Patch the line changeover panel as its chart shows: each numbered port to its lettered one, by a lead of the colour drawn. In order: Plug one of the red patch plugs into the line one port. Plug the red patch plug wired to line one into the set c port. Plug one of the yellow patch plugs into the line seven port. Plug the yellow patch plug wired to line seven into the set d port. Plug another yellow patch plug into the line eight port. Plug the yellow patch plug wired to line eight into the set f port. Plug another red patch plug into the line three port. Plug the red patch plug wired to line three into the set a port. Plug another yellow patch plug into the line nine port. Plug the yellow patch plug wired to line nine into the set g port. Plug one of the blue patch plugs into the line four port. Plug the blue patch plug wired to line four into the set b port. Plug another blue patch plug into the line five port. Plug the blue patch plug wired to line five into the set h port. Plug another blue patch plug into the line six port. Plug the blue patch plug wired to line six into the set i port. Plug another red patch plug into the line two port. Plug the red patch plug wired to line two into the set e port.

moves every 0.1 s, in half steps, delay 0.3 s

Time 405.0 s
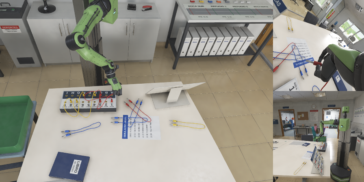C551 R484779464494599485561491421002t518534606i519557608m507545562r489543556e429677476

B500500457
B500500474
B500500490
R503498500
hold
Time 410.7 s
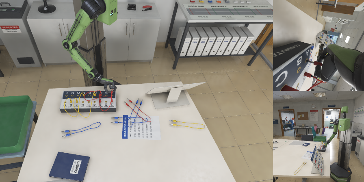C551 R478814495538543418591498541002t517534606i519557608m507545562r489543556e392743553

Rt505519489i504482488
R496504501t505521487i504481487
R496496501501500501500
R497488500501498501500
R500488500t503519488i504482488
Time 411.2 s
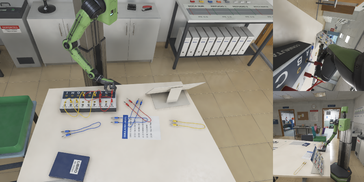C551 R478814495538543418591498541001t517535606i519557608m507545563r489543556e392743553

R500494500t502515492i503486492m500500499r500501499
R500498500t501510495i502490495
Rt501509495i502491495
R500500500500500497500
R500502500499500493500t501510495
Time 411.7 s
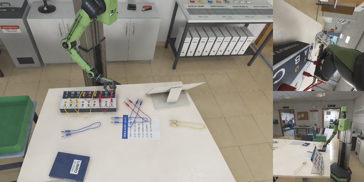C551 R477812495538544419591498542001t518534606i519557608m507545562r489544555e390742553

R500504500499500490500
R500506500499500490500
R500508500499500490500
R500510500
R500510500500502497500
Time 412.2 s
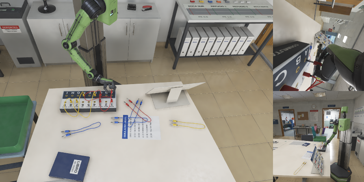C551 R477813495541542419590493542002t518534606i519557608m507545562r489544555e391743553

R501508501
R501506501
R500502500
hold
R500500500
